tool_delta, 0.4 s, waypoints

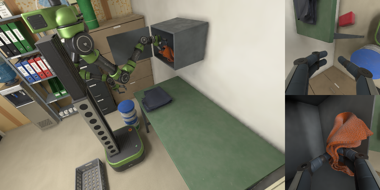R 137 442 1179, 67 69 26, -64 72 -26, 8, tips 0 -11 143, 12 15 146, -12 15 145. L -371 869 1195, 65 72 25, -67 70 -26, 27, tips 0 22 146, 12 -21 147, -12 -21 146. Base. Camera 935, -12 63 77, 98 18 0

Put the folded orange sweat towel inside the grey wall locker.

R500499499500500500492t500521489i500482492m500483493 L500500500500500500499t500500500i500500500m500500500 B500500500
